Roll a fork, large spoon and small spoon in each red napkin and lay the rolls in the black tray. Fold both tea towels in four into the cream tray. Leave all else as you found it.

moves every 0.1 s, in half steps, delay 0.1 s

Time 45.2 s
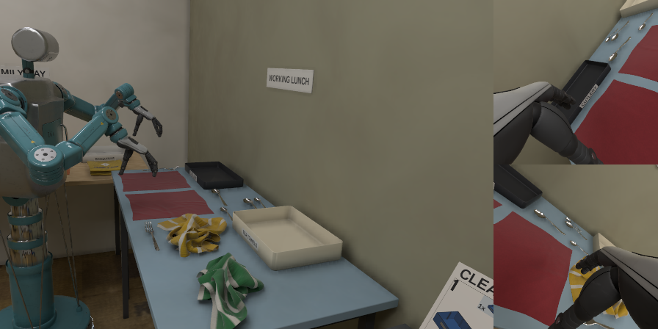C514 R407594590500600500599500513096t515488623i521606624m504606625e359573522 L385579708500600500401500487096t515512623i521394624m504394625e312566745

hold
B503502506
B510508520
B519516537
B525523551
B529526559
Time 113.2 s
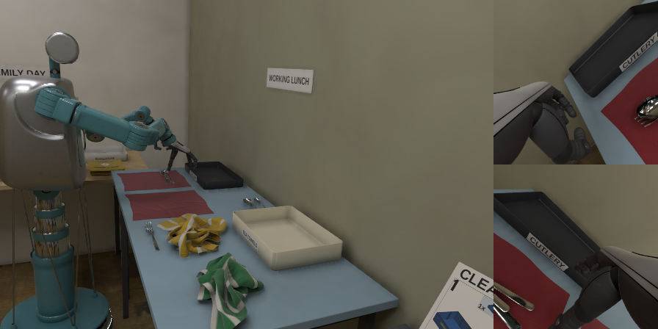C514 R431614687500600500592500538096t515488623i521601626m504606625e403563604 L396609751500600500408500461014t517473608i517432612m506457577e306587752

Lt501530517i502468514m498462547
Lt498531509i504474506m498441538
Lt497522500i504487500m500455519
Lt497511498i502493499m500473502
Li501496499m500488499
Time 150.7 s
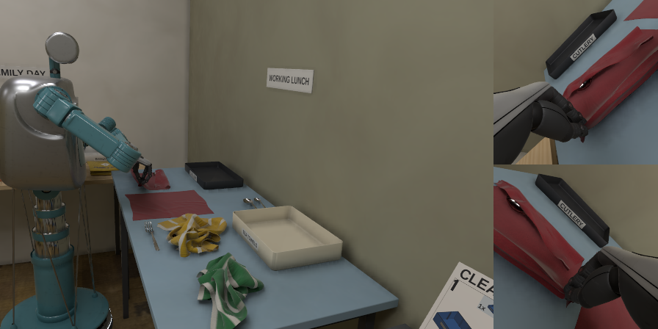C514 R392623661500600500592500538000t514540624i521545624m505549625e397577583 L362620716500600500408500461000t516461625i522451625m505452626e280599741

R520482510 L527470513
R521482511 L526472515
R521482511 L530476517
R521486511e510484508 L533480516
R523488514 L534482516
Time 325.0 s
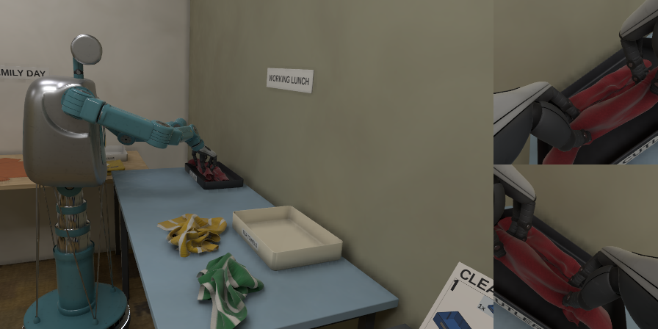C514 R460620707493599516592500538005t513532626i521550626m504553627e419563620 L448620737506598483408500462009t517472625i521444627m504451626e351587745

R513518505 L513518505
R511520504e496500511 L509518504
R509520504 L507520503
R509518504 L507520503
R506520502 L506518502
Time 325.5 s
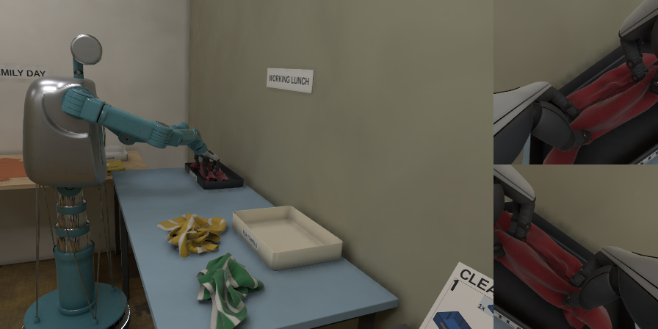C514 R462624708493599516592500538005t513532626i521550626m504553627e418563623 L451625738507598483408500462009t517472625i521444627m504451626e352586744

R504516501 L504516501
R503512503 L502512501
R504508501 L500508500
hold
R500506500
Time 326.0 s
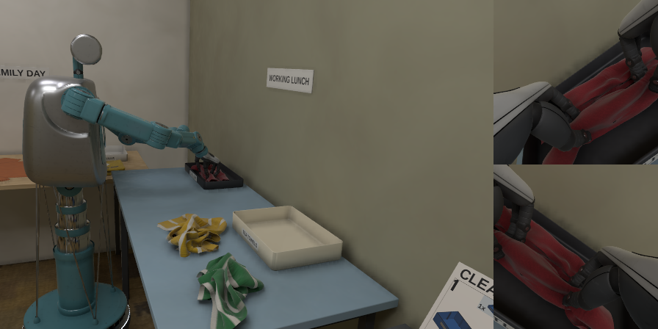C514 R463627709493598516592500538005t513532626i521550625m504553627e417565625 L451628739507598484408500462009t517472625i521444627m504451626e353587743

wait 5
R500500500
hold
hold
L501500498
R500500500
hold
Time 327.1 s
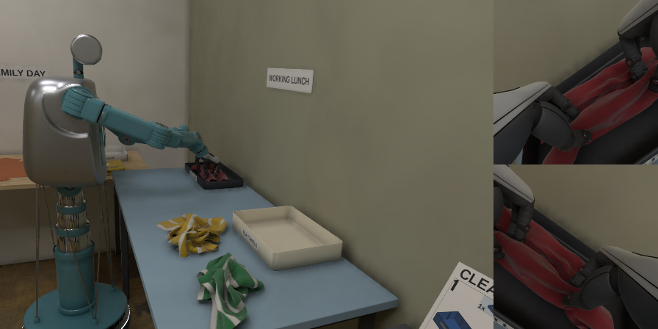C514 R463627709493599516592500538005t513532626i521550626m504553627e417565625 L451628739507598484408500462009t517472625i521444627m504451626e353587743

hold
hold
L500500500502500501500
Rt502511497i500499499m500499498 Lt499492498i500504498m500499499
Rt502499498i500514502m500510499 Lt499501499i500493499m500487500
Rt502489499i500522501m500517499 Lt498508499i500484499m500480500
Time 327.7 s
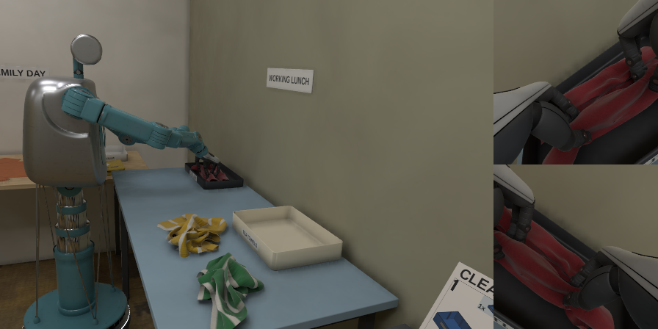C514 R463627709493599516592500538005t513533626i522550626m504554627e417565625 L451628739506599484408500462010t517471625i521443627m504449626e353587743

Rt502486499i499524500m501515499 Lt498510500i500483499m500478500
Ri499513497m500513499
Ri500507498 Lt500504500
Li500499500
Rm500502500
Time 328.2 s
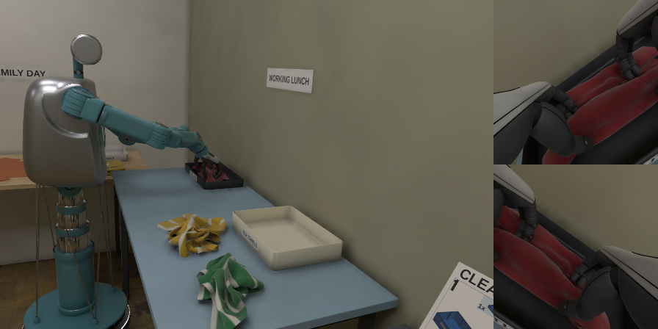C514 R463627709493599516592500538039t515520624i521573625m504574625e417565625 L451628739506599484408500462040t515480624i522425625m504426626e353587743

hold
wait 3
Lm501499500
hold
Lm501499499
hold
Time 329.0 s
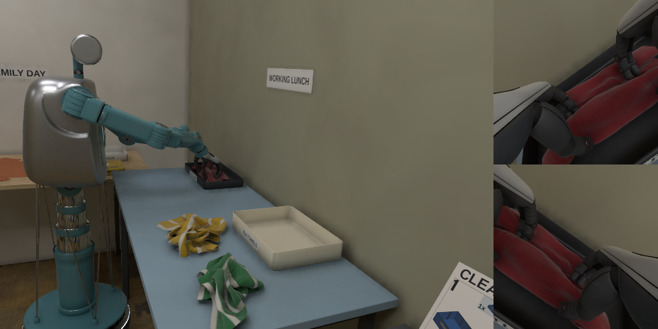C514 R463627709493599516592500538040t515519624i521574625m504574625e417565625 L451628739506599484408500462040t515481624i521426626m504426626e353587743

hold
hold
R501498498 L500496500m499500501
R499494497 L500488500
R500484496 L499478502
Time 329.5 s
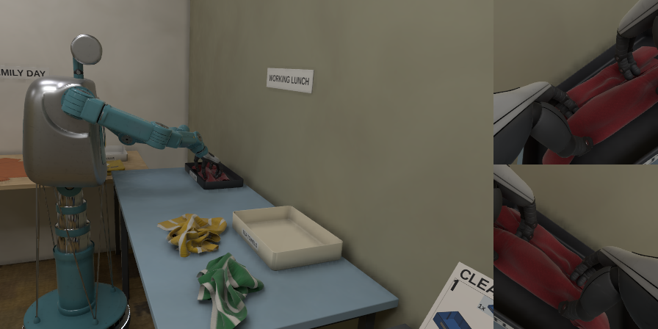C514 R463627708493599516592500538040t515519624i521574625m504574625e417565625 L451628739506599484408500462040t515481624i521426626m504425625e353587743

R500476496 L497472503
R500468494 L495464502
R499462493 L494460504
R497458490 L491458505
R496460490 L491458505
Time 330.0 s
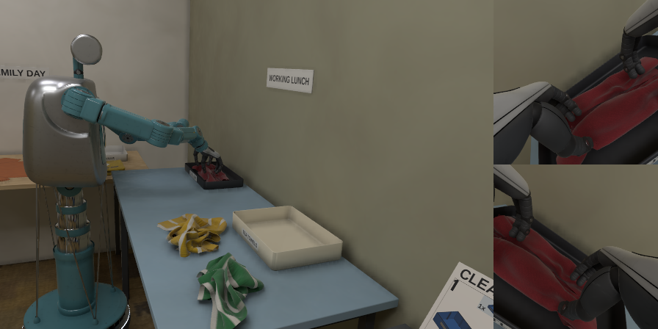C514 R463619707493599516592500538040t515519624i521574625m504574625e419562621 L450619740507599484408500462040t515481624i521426626m504425626e353585745

R497466490 L491462505
R497472492 L491468505
R497480492 L492478503
R498484495 L495484502
R499492497
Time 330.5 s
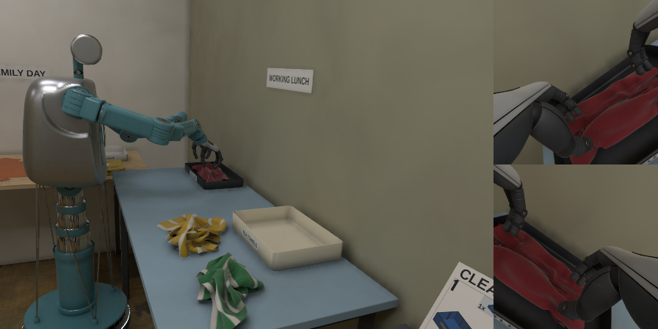C514 R462612704493599516592500538040t515519624i521574625m504574625e422559617 L448611741507599484408500462040t515481624i521426626m504425626e353584747

hold
hold
hold
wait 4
R495492491500496500500t500498500i500503500m500502500 L492494499500502500500t500502500i500497500m500498500
R489484480499492497500 L481486499502506501500
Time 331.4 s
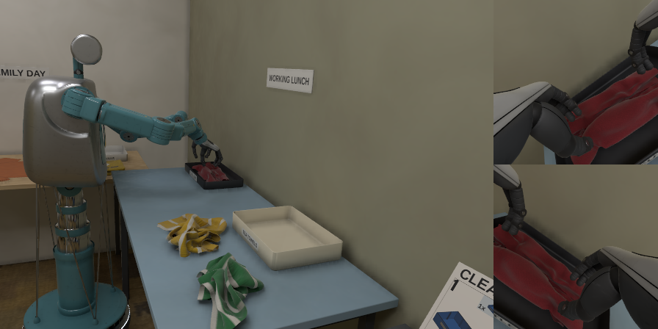C514 R462610704493599516592500539041t515519624i521575625m504575625e422559616 L447610741506599484407500462041t515481624i521425626m504425626e352584748

R482474465497490497500e512482453 L470480499504508501500t500502500
R474468453494488498500 L461474499506512502500
R469462438493482497500 L449468499506516502500
R463460427493478497500 L440464499507518503500
R462464418493476497500 L434466499507520503500
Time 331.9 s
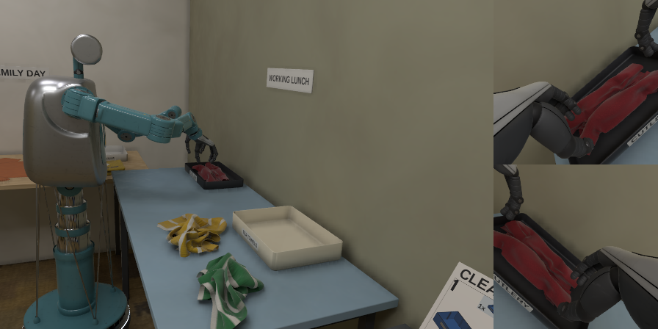C514 R455602690495599510586499551044t515517624i521577625m504576625e425554599 L436602740504599489404500473045t515483624i522423626m504423626e346585754

R462468411493476497500 L431470500507522503500
R466474409494476498500 L428476501506524502500
R467478407496474499500e480474401 L430478502504526501500
R468482407496474499500 L430480502504526501500
R469484406497474497500 L430482502504526500500
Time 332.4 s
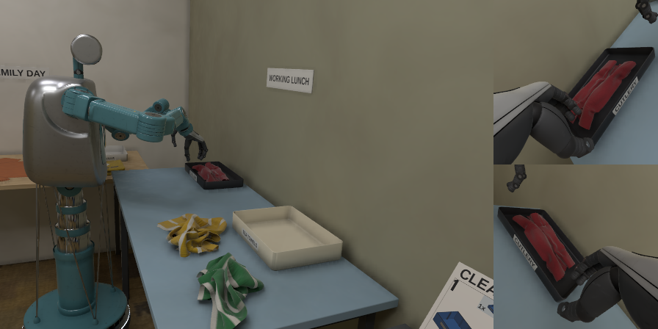C514 R447595668497600506574499568044t515517624i521577625m504576625e422549579 L419596741501600493400501493045t515483624i522423626m504423626e336585761

R472486404497476497500 L429484504504526500500
R474488403496476499500 L429484506504526501500
R476490404496476499500 L429486506504526501500
R478492405496476499500 L429490506504526501500
R482494415496478499500 L435492506504522501500
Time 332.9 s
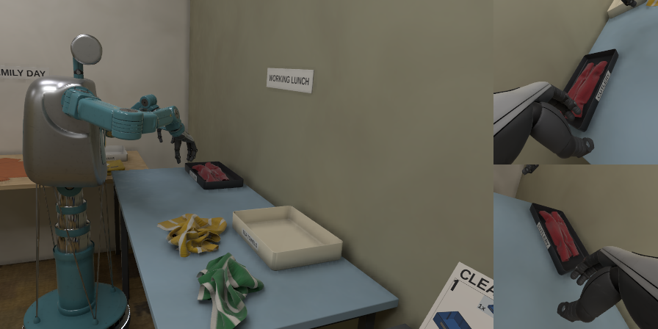C514 R439592640499600502555499583044t515517624i521577625m504576625e406543549 L398592742500600498402501519045t515483624i522423626m504423626e318582771

R485496429496482499500 L446496506504518501500
R491500449496488499500 L462498504504514501500
R495500464498492499500 L473500502502510501500
R497500480 L487500501500506500500
hold
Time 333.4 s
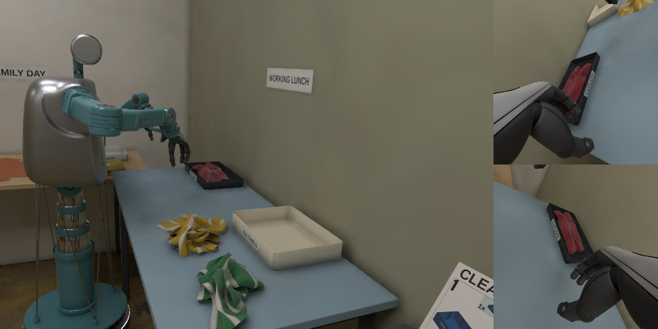C514 R437591628500600501546499589044t515517624i521577625m504576625e396540540 L389591743500600500405500530045t515483624i522423626m504423626e309580774

hold
hold
L500500500 B500498500
B498493500
B496485500
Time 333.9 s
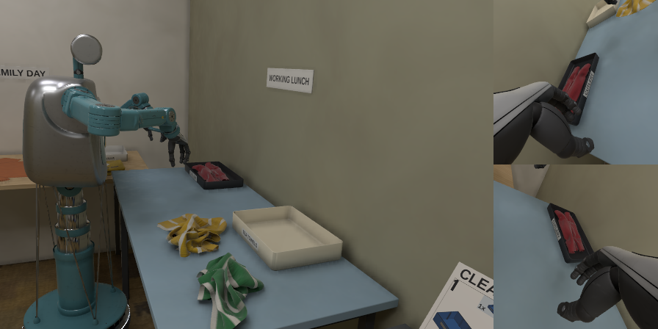C514 R437591627500600500546500589044t515517624i521577625m504576625e396540540 L389591743500600500405500530045t515483624i522423626m504423626e309580774

B493477500
B491469500
B490462501
B488456501
B486450501
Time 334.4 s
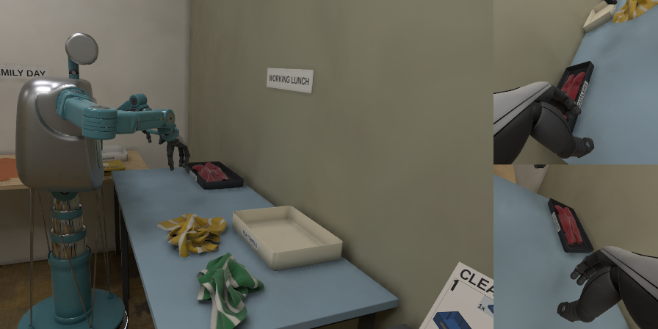C514 R439591611500600500546500589044t515517624i521577625m504576625e398540526 L391591726500600500405500530045t515483624i522423626m504423626e311580759

B485445500
B484441500
B483438501
B482436501
B482434501
